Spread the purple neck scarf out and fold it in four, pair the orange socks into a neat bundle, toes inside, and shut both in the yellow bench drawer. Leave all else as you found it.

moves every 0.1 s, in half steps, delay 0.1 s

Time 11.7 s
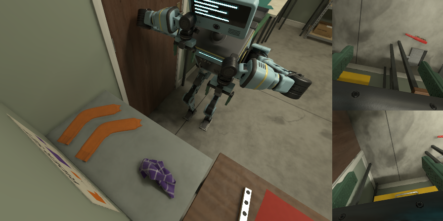C554 R527652460499600500581501441110e468616505 L570670395499600500580501441110e645628380

hold
R500496500e497506495 L500496500
R500486500e495516480 L500486500e493514495
R501474502e496514473 L501474502e489518490
R500464500e499504474 L500464500e488504494
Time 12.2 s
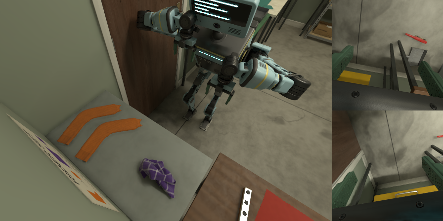C554 R527650460499600500581501441110e467618504 L570667395499600500580501441110e644629379

R500456500e503494479 L498454501498500501500e490488498
R501448502e507488477 L499446503e487484500
R500448500e508482480 L500446500e489480501
R500452500498500501500e507478488 L499452498e492476502
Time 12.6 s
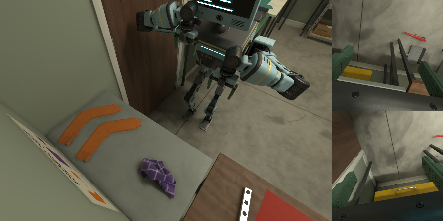C554 R527639460499600500581500441110e468617498 L570656395498600499580501441110e642628379

R500460500e506478490 L500460500e495476503
R500462500e505474493 L501462502e495476503
R500460500e505466497 L500458500e495472503
R500456500e505458502 L500456500e495470504
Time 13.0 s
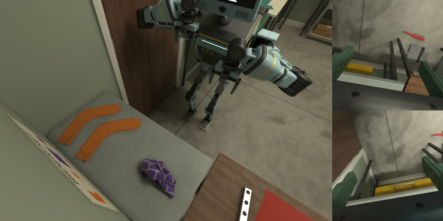C554 R527629460499600499581500441110e469611496 L570647395499600499580501441110e640622379

R500452500e505454506 L500454500e495468504
R500458500e505458506 L500458500e495470504
R500464500e504462505 L500462500e495472504
R500462500e505460506 L500462500e496472506
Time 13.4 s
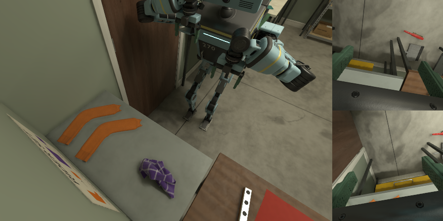C554 R528620460499600499581500441110e470602497 L570637395499600499580501441110e639616380

R500458500e506456508 L500458500e499468507
R498464501e504460509 L500466500e497472508
R497476499e503468510 L497476499e499478507
R499490498502500499500e501482506 Le500488504
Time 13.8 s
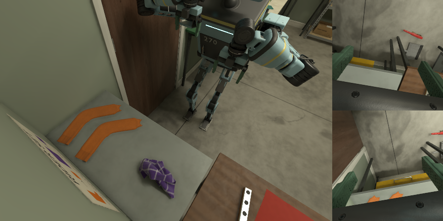C554 R527611460499600499581500441110e471593499 L570629395499600499581501441110e638609382

L500502500502500499500
R499500498
hold
L500496500
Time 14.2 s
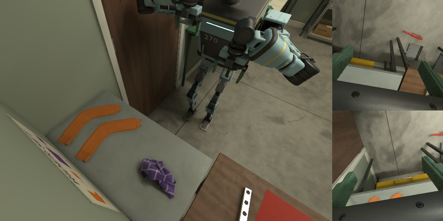C554 R527611460500600500581501441110e471592500 L570629395499600500581501441110e639608382

hold
B502501500
B507503500
B515506500
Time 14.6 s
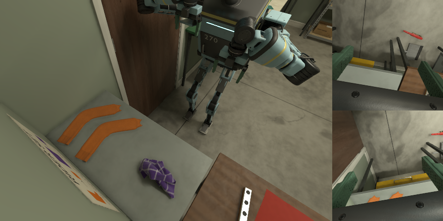C554 R527611459499600500581500441110e471591499 L570629395499600500581501441110e638608382

B524510500
B533513500
B541516500
B547519500
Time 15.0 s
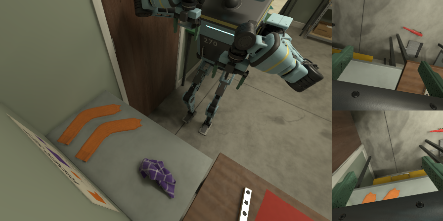C554 R524611447499600500581500441110e469591489 L567629382499600500581501441110e636608372

B552521500
B556523500
B560525500
B561525500
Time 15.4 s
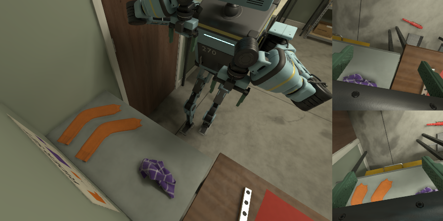C554 R518611422499600500581500441110e463591466 L561629358499600500581501441110e630608348

B562525500
B563525500
B562525500
B559524500
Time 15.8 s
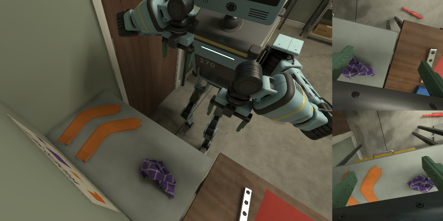C554 R510611393499600500581500441110e455591437 L553629328499600500581501441110e623608319

B555523500
B550521500
B544518500
B538515500
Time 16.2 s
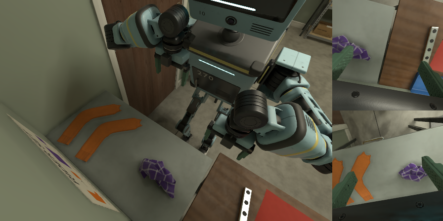C554 R504611368499600500581501441110e449591411 L547629303499600500581501441110e616608293

B530512500
B522509500
B514506500
hold
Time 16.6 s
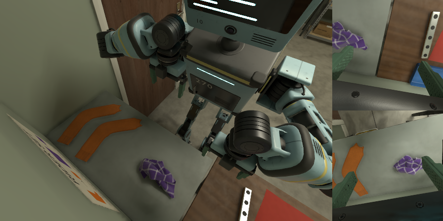C554 R501611355499600500581501441110e445591396 L544629290499600500581501441110e612608279

hold
hold
hold
hold
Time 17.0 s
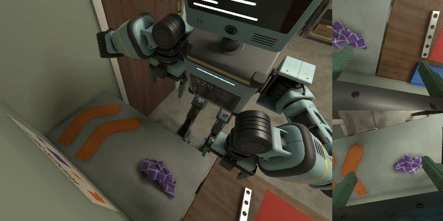C554 R501611355499600500581500441110e445591395 L544628291499600500581501441110e612608277

hold
hold
hold
R498532481500520500491e495490513 L500508500519482502491e518490500
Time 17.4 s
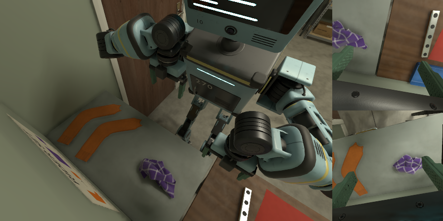C554 R501611355499600500581501441110e445591395 L544629290499600500581501441110e612608277

R496566460500540500482e493478523 L498516501536462505482e540482501
R494578454499546498500e498476519 L497518499544454508500e547484502
R494578454497546499490e500496504 L497518499544454508490e543504502
R494578454497548499500e501518488 L496516500544454508500e540524501
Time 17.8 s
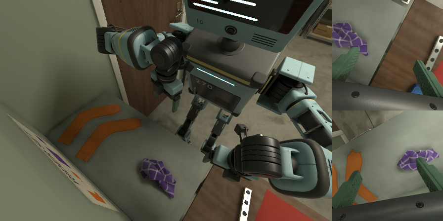C554 R500624347500600500561500421086e444588398 L543632290492597525593516467086e619605277

R494578454497548499491 L495516498544456508491
R494578454498546501500 L494514496544456508500
R494576456498546501491 L494514496543456506491
R493578457497546499500 L494514496543456506500
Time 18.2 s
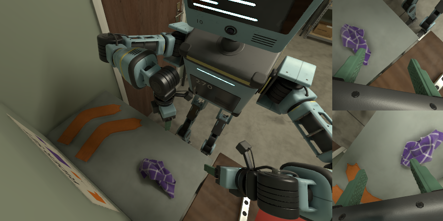C554 R498642337499600499530500405066e445593394 L542635290474583550596526507066e627612278

R493578457497546499491 L493512495544456508491
R494578456500546500500 L492512493544456508500
R494576454500546500490e512532474 L492512493543456506490
R494576454497546499500e513530476 L492512493543456506500
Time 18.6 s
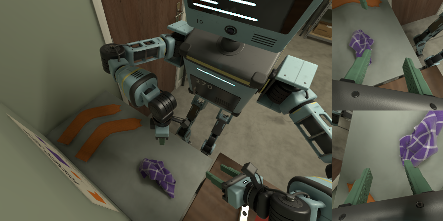C554 R497659328499600499494499400048e447602388 L540638288452562561586522546048e637619280

R493576457497546499491 L493512490544456508491
R493578457498546501500 L492512488544456508500
R494572459498544501500 L494510487538460506500e545512520
R497544475498528501500 L497506493524474504500
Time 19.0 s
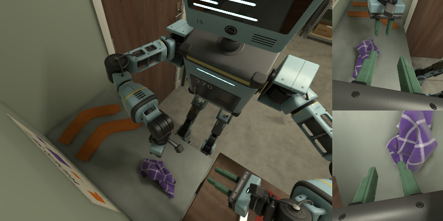C554 R495676318499600498460498408036e450610382 L539640286429539558565505576036e647626284

hold
R500500500
L500500500
R500506500498498501500
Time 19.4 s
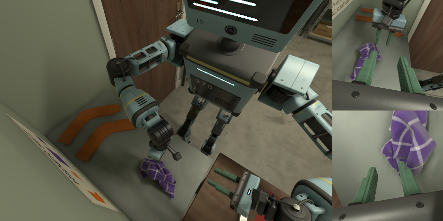C554 R495680316498600498453497412036e452613380 L539641286424534555559500581036e651626286

R503534501484498508500
R503562501470498517500
R504572503465496519500
R504570500464496517500
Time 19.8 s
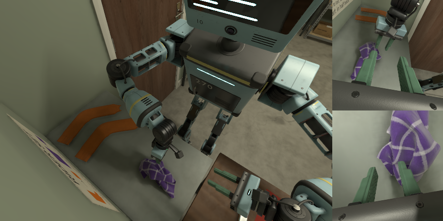C554 R496689316491598483455481413036e451616381 L539641285424534555559500581036e651626285

R504566500477496511500
R503558501
R500542500498500501500
R500526500
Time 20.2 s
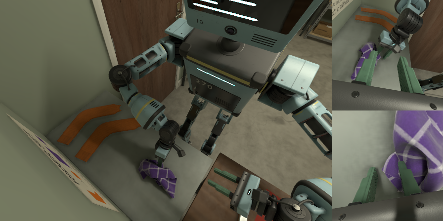C554 R496702316485594469459466415036e451624382 L539641285424534555559500581036e651626285

R500518500
hold
hold
hold
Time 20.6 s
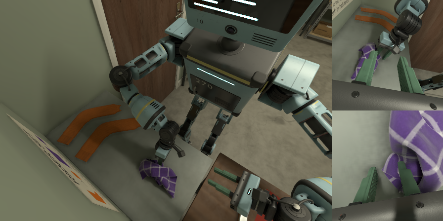C554 R496702316485594469459466416035e451625382 L539641286424534555559500581036e651626286

R500510500
R500504500502500499489
R498506496509500496500
R496508491515500490479
R495506489517500490500
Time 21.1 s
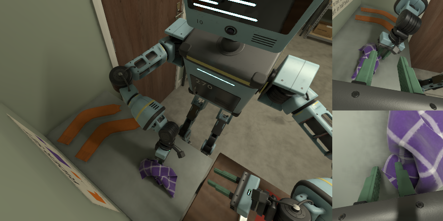C554 R496703316486595472459469414024e451625382 L539641285424534555559500581036e651626285

R496506491520500490494
R497504490520500490494
R498506492520500490495
R497504495513500494500
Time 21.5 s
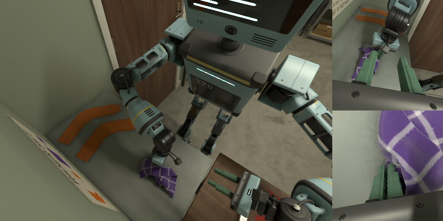C554 R495704314493599487457485411004e454625379 L539641285424534555559500581036e651626285

hold
hold
hold
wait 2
R495462504507520497500e497474499 L495496498
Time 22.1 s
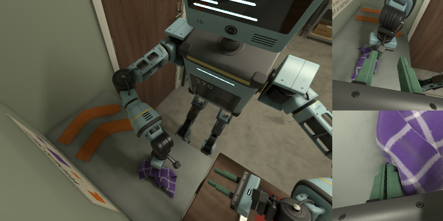C554 R495704313496600492456491411002e455626378 L539641286424534555559500581036e651626285

R493420508513538494500 L490490498500502500500
R490400507515548495500 L486486498
R492404511517552494500 L486488498499502498500
R492404511517554494500 L485488501499504498500
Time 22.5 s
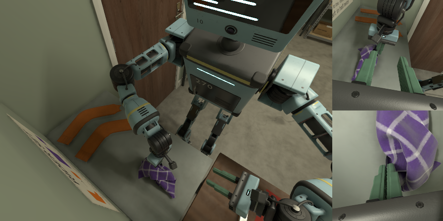C554 R494690314498600500436499423002e454618378 L537639285425534556560500580036e649626285

R491408513519554493500 L483488502499504498500
R490410511519554493500 L480486501
R490410511520556495500 L479486501499502498500
R492410511518556496500 L480486501497504499500
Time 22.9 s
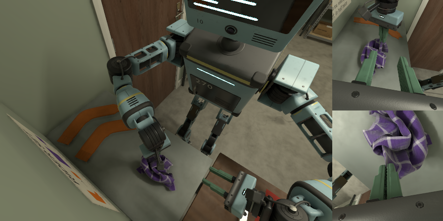C554 R492670317506599513411511456002e453609379 L533636285426536558562500579036e644625283

R494408510517556494500e501454506 L480486501
R492408511519556493500 L479486503499502498500
R492410511519556493500 L478486504499504498500
R491414509519556493500 L475486503
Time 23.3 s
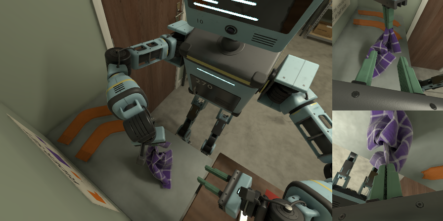C554 R490649319517596521402518499002e453600380 L529633286428537559563500577036e639624281

R491416509517556494500 L474486506499502498500
R492416511517556494500 L471486509499504498500
R493418512519556493500 L468488511
R493422512519556493500 L466488512499502498500
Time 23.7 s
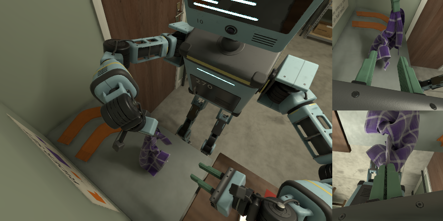C554 R488630321531592523412519543002e453592383 L523630287430538561566500576036e632623279

R492422511517556494500 L464486513499502498500
R492420511517556494500 L462486514497504499500
R492420511519556493500 L462486514
R491422509519556493500e501460526 L462484514500502500500
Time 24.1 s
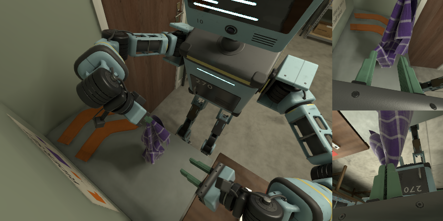C554 R486613324545588518439515578002e452585388 L515627290432540562567500574036e624621278

R491424509519556493500 L465486515499502498500e462486496
R491422509517556494500 L465486515499504498500e466482499
R491426509515552495500 L466484512
R494456505511532495500 L477494509
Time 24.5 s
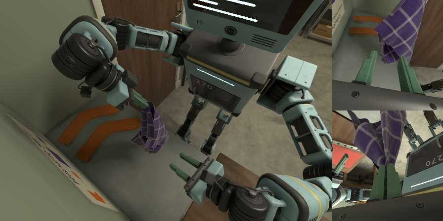C554 R484595326555583508479504598002e452577394 L507624293434540563569500572036e616618277

hold
L501500497498500501500
hold
L500500500500500500500
